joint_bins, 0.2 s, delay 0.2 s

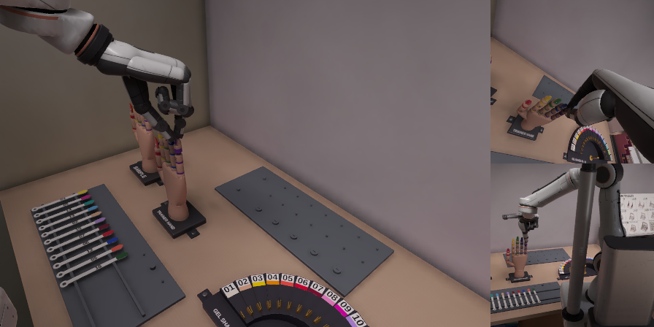R joints -55 4 121 -73 49 75, 473 363 257, 16 -9 -98, 98 13 15, 0, tips 21 59 176, 23 76 178, 9 64 89, -15 61 79, -31 60 72. Torso joints 519. Base. Camera 372 -213 548, 34 77 -54, 92 -40 2

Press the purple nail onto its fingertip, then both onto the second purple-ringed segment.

128 129 129 127 127 131 0 128 128 128 128 128 128 128 128 128 128 128 128 128 128 128 128 128 128 128
